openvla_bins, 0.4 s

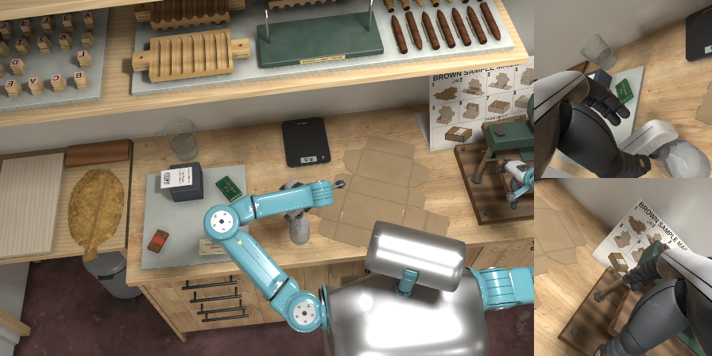R 694 28 1520, 8 53 84, -9 -84 54, 96, tips 15 -12 123, 21 106 124, 4 106 125. L 97 76 1637, 8 53 84, 70 58 -43, 51, tips 15 -14 124, 21 -80 126, 4 -81 125. Base. Camera 1676, -8 -53 -84

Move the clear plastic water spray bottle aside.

128 128 128 128 128 128 255 128 128 128 128 128 128 128 128 128 129 139 148 128 128 128 132 128 130 128 128 127 128 128 127 128 128 128 128
